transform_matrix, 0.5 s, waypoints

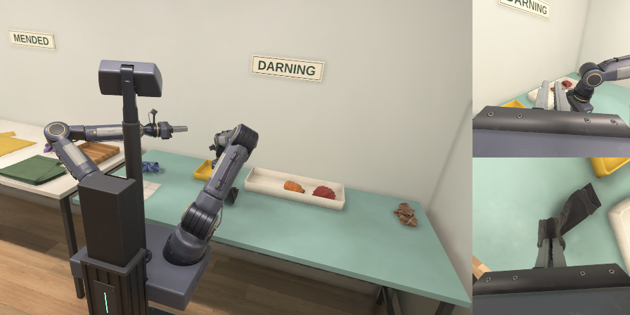R 507 -143 155, 14 -1 -99, 88 -45 13, 4. L 482 60 397, 64 -77 0, -77 -64 0, 9. Base. Camera -791 -537 861, 89 23 -40, 28 -96 8
right matrix: 0.451 0.881 0.140 0.507 0.891 -0.455 -0.008 -0.143 0.057 0.128 -0.990 0.155; gripper: 0.004
left matrix: 0.000 -0.770 0.638 0.482 -0.002 -0.638 -0.770 0.060 1.000 -0.002 -0.002 0.397; gripper: 0.009
base: 0.000 0.000 0.000

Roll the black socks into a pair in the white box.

right matrix: 0.246 0.931 0.269 0.538 0.962 -0.268 0.046 -0.141 0.115 0.248 -0.962 0.224; gripper: 0.005
left matrix: 0.000 -0.770 0.638 0.482 -0.003 -0.638 -0.770 0.060 1.000 -0.002 -0.002 0.397
